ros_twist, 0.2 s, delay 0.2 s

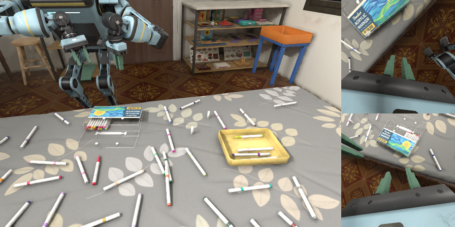R 464 133 659, 40 39 -83, 61 -79 -7, 40. L 472 302 635, -1 0 -100, -78 -63 0, 19. Base. Camera 1424 489 993, -82 6 -57, 7 100 0

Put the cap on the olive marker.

right_twist: {linear: {x: 0.036, y: 0.038, z: 0.026}, angular: {x: 0.08, y: -0.21, z: 0.21}}
right_gripper: {position: 0.040}
left_twist: {linear: {x: 0.198, y: -0.096, z: 0.082}, angular: {x: 0.02, y: 0.00, z: -1.24}}
left_gripper: {position: 0.019}
cmd_vel: {linear: {x: 0.000, y: 0.000}, angular: {z: 0.00}}
